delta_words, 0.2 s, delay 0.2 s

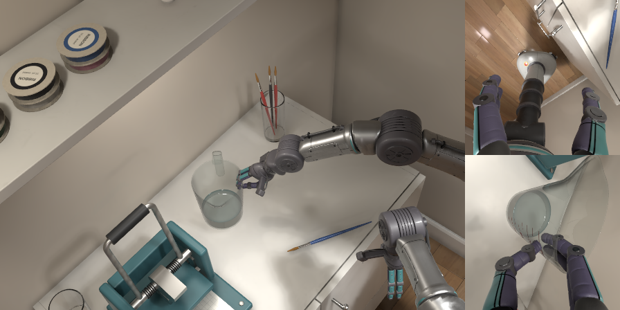R -86 1044 708, -66 75 9, -74 -67 9, 0, tips 0 -6 95, 8 4 96, -8 5 97. L 199 999 457, 0 100 0, -4 0 100, 83, tips 0 50 96, 8 -49 97, -8 -49 97. Camera 2005, -8 79 60, 99 10 0

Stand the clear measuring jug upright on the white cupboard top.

R left 16 down 27 near 19 tipaway 0t500524481i500477484m500476483 L right 0
